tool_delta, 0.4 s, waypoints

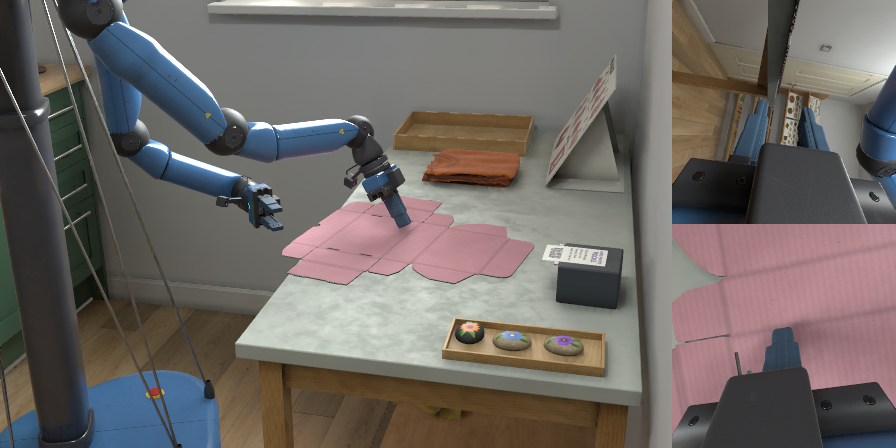R 131 743 1903, 44 87 -23, -47 0 -89, 0. L -162 763 1993, 44 0 -90, 0 -100 0, 34. Base. Camera 1530, -1 37 93, 100 3 0

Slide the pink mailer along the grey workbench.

R487502507500500500501 L500500500500500500500 B500500500
